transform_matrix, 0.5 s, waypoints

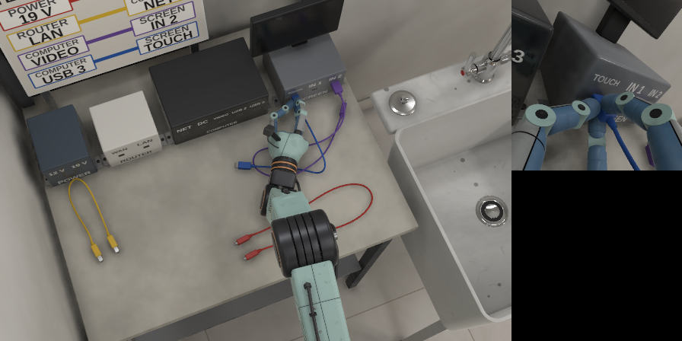R 658 -294 50, 79 -61 -3, -61 -79 2, 4, tips 0 -5 144, 11 7 146, -10 6 146. Base. Camera 83 145 1454, 31 -18 -93, -48 -88 1
matrix: 0.037 -0.611 0.791 0.658 -0.007 -0.792 -0.611 -0.294 0.999 0.017 -0.033 0.050; gripper: 0.004; thumb: 0.000 -0.005 0.144; index: 0.011 0.007 0.146; middle: -0.010 0.006 0.146
base: 0.000 0.000 0.000

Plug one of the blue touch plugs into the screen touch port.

matrix: 0.073 -0.606 0.792 0.662 -0.015 -0.795 -0.606 -0.293 0.997 0.033 -0.067 0.050; gripper: 0.000; thumb: 0.000 -0.003 0.143; index: 0.005 0.003 0.143; middle: -0.005 0.002 0.143
